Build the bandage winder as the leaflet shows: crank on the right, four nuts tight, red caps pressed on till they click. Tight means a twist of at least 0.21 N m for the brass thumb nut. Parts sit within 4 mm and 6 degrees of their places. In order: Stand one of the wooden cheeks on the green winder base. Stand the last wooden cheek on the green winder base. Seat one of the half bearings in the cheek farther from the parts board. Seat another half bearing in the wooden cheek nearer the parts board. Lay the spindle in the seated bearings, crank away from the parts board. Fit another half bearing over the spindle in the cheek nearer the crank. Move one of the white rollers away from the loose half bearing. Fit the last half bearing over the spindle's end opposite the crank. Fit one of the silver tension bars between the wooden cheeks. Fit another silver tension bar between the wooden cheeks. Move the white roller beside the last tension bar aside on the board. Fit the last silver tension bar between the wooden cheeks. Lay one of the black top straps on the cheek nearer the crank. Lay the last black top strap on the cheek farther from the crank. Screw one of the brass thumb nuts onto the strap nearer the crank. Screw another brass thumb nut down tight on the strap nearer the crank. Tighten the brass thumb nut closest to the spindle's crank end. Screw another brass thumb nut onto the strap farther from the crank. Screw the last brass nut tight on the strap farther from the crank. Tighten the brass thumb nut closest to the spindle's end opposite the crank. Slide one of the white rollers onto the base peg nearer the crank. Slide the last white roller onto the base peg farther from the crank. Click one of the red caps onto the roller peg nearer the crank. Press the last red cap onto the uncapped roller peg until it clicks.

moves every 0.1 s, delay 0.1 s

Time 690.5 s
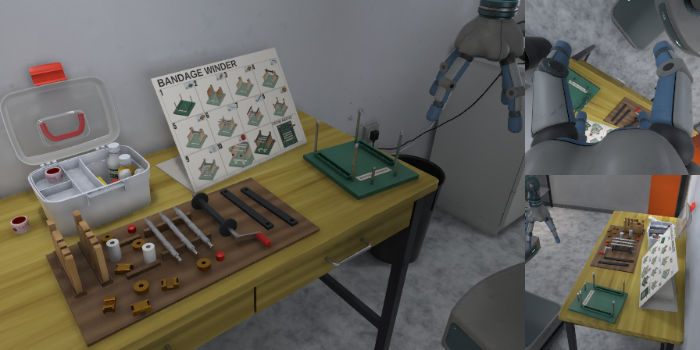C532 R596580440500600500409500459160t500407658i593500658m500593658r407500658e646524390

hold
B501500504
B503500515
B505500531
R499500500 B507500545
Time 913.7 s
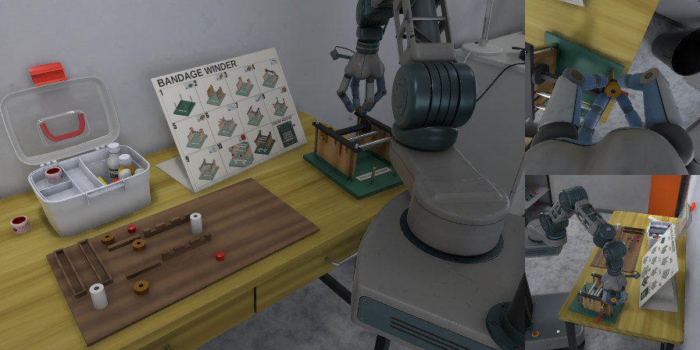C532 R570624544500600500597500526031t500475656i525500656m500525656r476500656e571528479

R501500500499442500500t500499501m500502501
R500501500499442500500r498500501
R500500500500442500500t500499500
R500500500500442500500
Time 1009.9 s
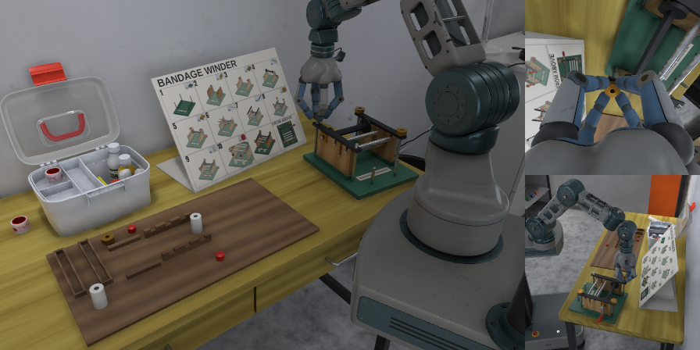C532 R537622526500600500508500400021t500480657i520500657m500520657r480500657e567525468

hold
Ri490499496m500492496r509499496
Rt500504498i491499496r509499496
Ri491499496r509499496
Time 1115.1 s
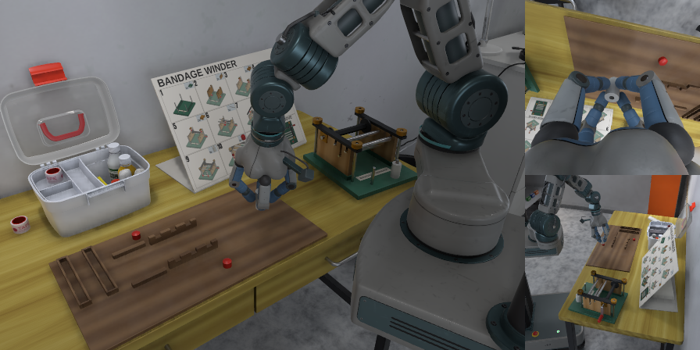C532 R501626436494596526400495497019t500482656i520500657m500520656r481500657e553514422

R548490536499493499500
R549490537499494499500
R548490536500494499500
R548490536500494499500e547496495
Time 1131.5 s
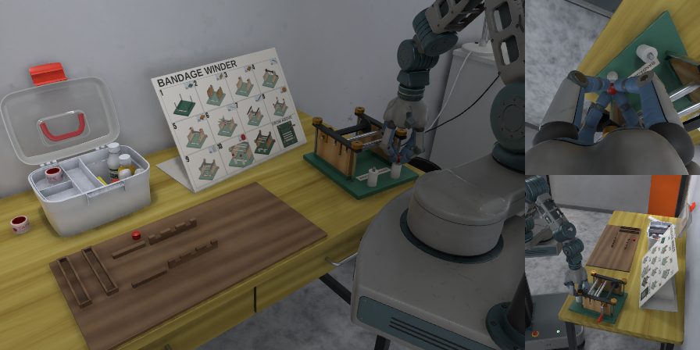C532 R587638496500600500448500585015t500482655i517500654m500516654r484500654e600520449

R500500500t500503499i493501497m501495497r508501496
R500501500t500508496i486501492m501488493r514501492
R500503500i485501492m501487493r515501491
R500503500t500508496i485501492m501487493r515501491
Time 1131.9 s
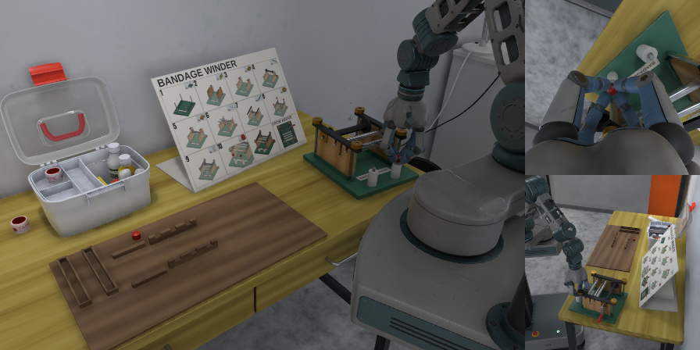C532 R587638496500600500448500585013t500483655i516500654m500515654r484500654e600520449

R500503500i485501492m501487493r515501491
R500504500i485501492m501488493r515501491
R500504500i486501492m501488493r515501491
R500504500i485501492m501488493r515501492
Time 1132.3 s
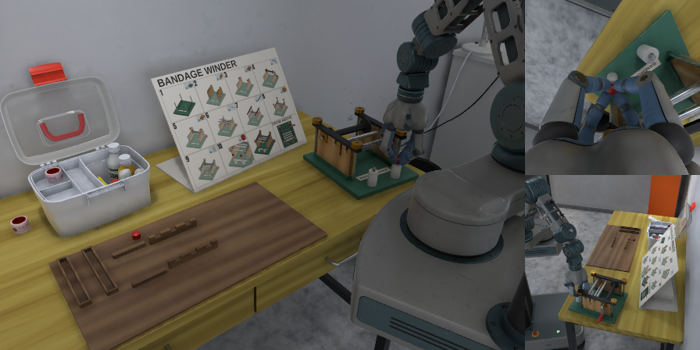C532 R587640496500600500448500585013t500483655i516500654m500515654r485500654e599520450

R500505499
R500505499
R500505499
hold
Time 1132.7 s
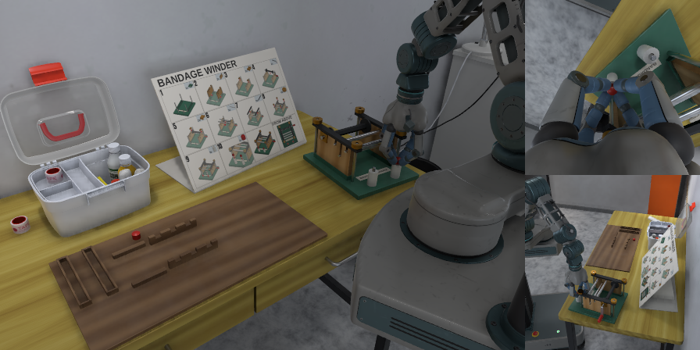C532 R587640496500600501448499585012t500483654i516500654m500515653r485500654e599521450

hold
hold
R500506499
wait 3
R500504499
R500502499e501504499
R500500499i485501492m501488494r515501492
R500498499
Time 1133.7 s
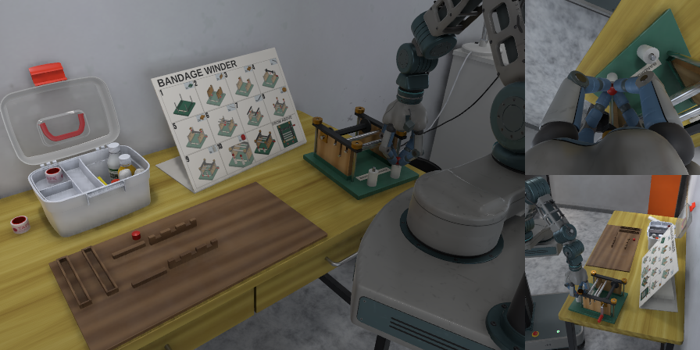C532 R587640496500600500448500586012t500483654i516500654m500515653r485500654e599521450

hold
Ri485501492m501487493r515501491
hold
Ri485501492m501487493r515501491
Rt500505498i489501494m501490495r512501494
Rt500502499i496500498m500497498r504500498
Rt500501500i499500500m500499500r501500500
Ri499500500m500499500r501500500
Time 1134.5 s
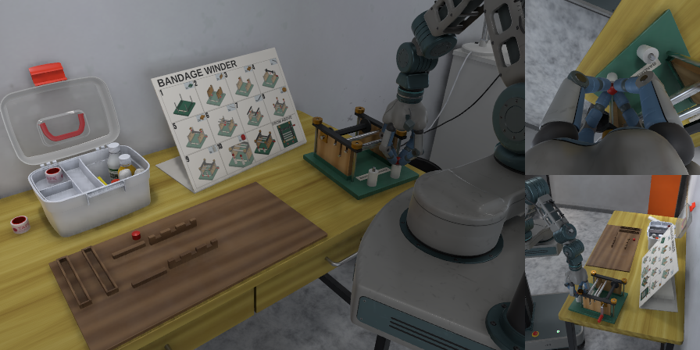C532 R587640496500600500448500585015t500483655i517500655m500517655r483500655e600521449

hold
Rr502500499
R500500500
R500498500t500502499i497500499m500497499r503500499
R500490500m500496498r504500498
R500480500t500503499i496500498
R500466500499498500500t500501499i498500499m500499499r502500499
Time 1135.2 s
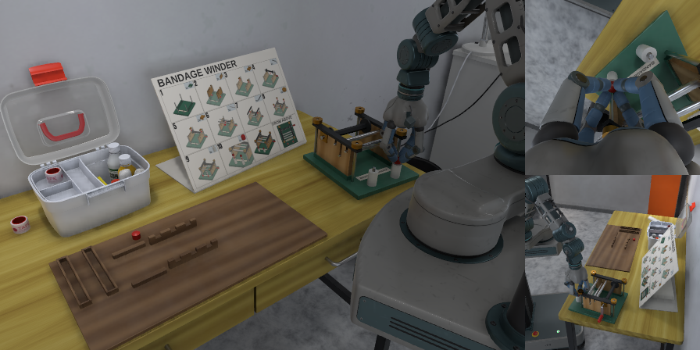C532 R587637496500600500448500585012t500484654i515500655m500515654r485500654e600520448

R498456499499496499500t500497502i503500502m500504502r496500502
R490453496500495500500t500495503i506500503m500506503r494500503
R479459492500495500500t500495503i506500503m500506503r494500503
R464478486499494500500t500496501i505500502m500505502r495500502
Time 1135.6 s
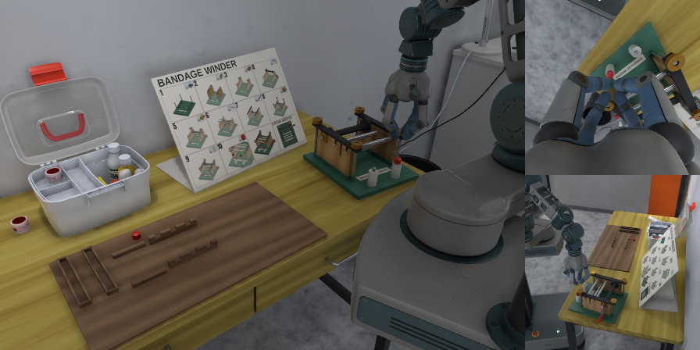C532 R584618495500600500443499582017t500481656i518500656m500518655r482500655e601513439

R452496482499493500500
R446506479500492500500t500499500m500502501r498500501
R444509478500491500500e477504503
R444510478500491500500
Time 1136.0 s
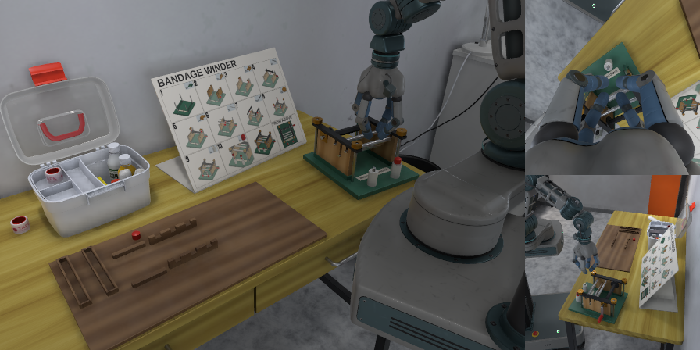C532 R564617487500600500435500576024t500478657i521500657m500521657r478500657e595511436

R444510478500491500500i501500500
R444509478500490500500
R444509478499489501500
R444509478499489501500
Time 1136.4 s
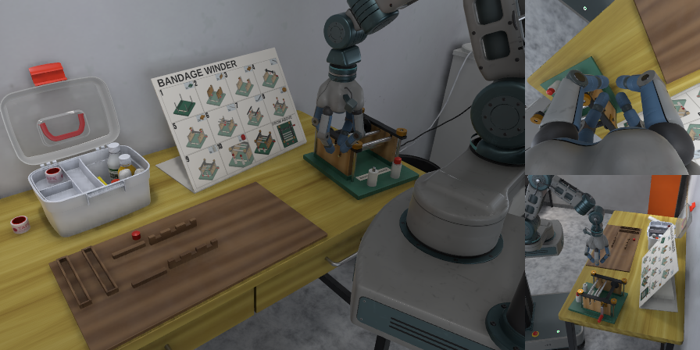C532 R539621478501600500425500566024t500478657i522500657m500522657r478500657e583513438

R444510478500490500500
R444510478500490500500
R444510478500489501500e463512502
R445509479500489501500e462515501
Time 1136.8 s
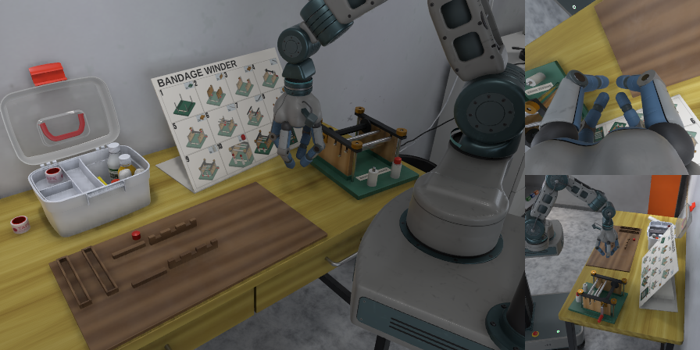C532 R515625469501600500415501553024t500478657i522500657m500522657r478500657e567516441

R445509478500490501500e461515500
R443510478500490501500
R444510478500490501500
R444509478500490501500
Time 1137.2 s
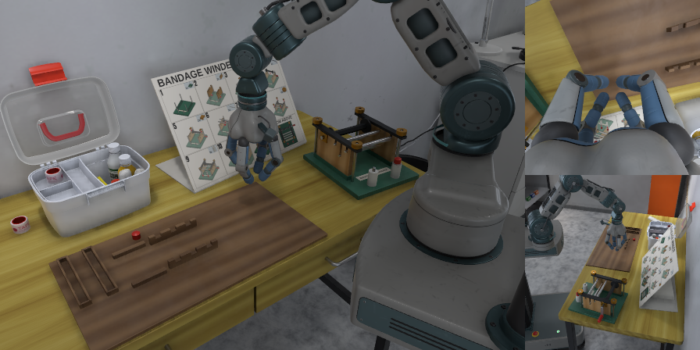C532 R491629459501600499408501539024t500478657i522500657m500522657r478500657e549522441

R445509478501490501500
R444510478501491501500
R444510478500492501500e458524493
R444510479500492501500
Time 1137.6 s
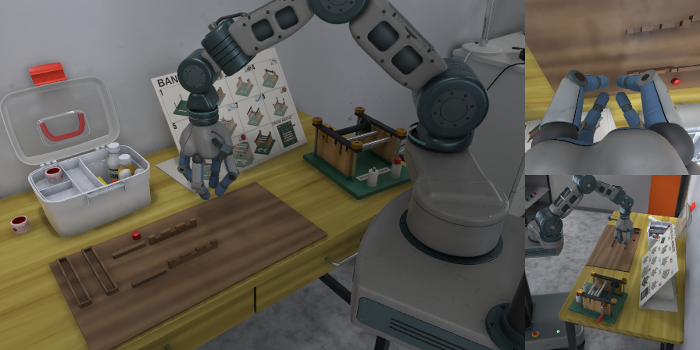C532 R467633450501600500403501526024t500478657i522500657m500522657r478500657e530530439

R445510479500492501500
R446509479500493501500
R449509480500494501500
R457509483501495501500
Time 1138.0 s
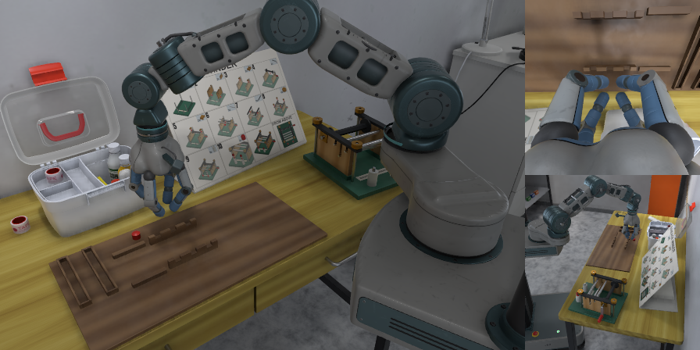C532 R443638441501600499401501515024t500478657i522500657m500522657r478500657e510541436

R466510487501497501500
R480512492
R492513497
R498508500500500501500
